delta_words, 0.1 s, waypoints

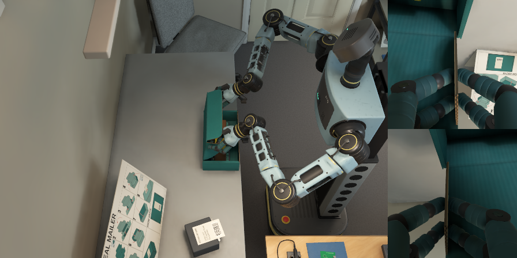R 25 1419 1090, -74 67 10, -14 -1 -99, 0, tips 18 -13 128, 19 1 127, -19 0 125, -19 -13 132. L 16 1418 849, -74 67 -5, 7 1 -100, 0, tips 18 11 128, 19 -3 127, -19 -2 125, -19 12 132. Base. Camera 2409, -4 83 55, 100 5 0

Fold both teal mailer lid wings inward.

R right 33 down 23 near 5 tipaway 1 ccw 1 tipleft 18t500511495i500481487m500492495r500536478 L right 34 down 23 away 3 cw 1 tipleft 18t500490496i500519488m500510494r500466478 B501500500
